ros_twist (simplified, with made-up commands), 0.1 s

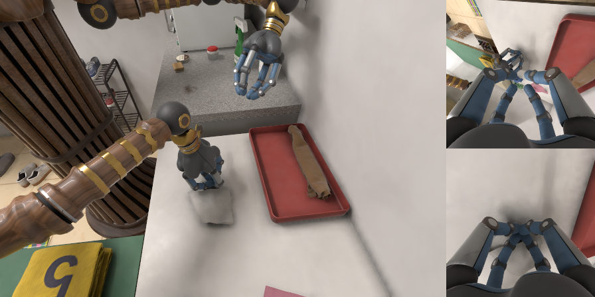R 642 -102 837, 23 8 -97, 88 -45 17, 5, tips 0 -14 173, 8 -2 170, 0 11 172, -10 0 171. L 698 112 1059, -20 -64 -74, 22 71 -67, 29, tips 0 24 179, 24 0 179, 0 -24 179, -24 0 179. Base. Camera 834 -444 1419, -26 62 -74, 94 33 -5

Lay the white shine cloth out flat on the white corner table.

right_twist: {linear: {x: -0.004, y: -0.003, z: -0.008}, angular: {x: 0.00, y: 0.00, z: 0.00}}
right_gripper: {position: 0.000}
right_thumb: {thumb_x: 0.000, thumb_y: 0.000, thumb_z: 0.000}
right_index: {index_x: -0.012, index_y: 0.000, index_z: -0.004}
right_middle: {middle_x: 0.000, middle_y: 0.000, middle_z: 0.000}
right_ring: {ring_x: 0.010, ring_y: 0.001, ring_z: -0.008}
left_twist: {linear: {x: 0.000, y: 0.000, z: 0.000}, angular: {x: 0.00, y: 0.00, z: 0.00}}
left_gripper: {position: 0.029}
left_thumb: {thumb_x: 0.000, thumb_y: 0.000, thumb_z: 0.000}
left_index: {index_x: 0.000, index_y: 0.000, index_z: 0.000}
left_middle: {middle_x: 0.000, middle_y: 0.000, middle_z: 0.000}
left_ring: {ring_x: 0.000, ring_y: 0.000, ring_z: 0.000}
cmd_vel: {linear: {x: 0.000, y: 0.000}, angular: {z: 0.00}}
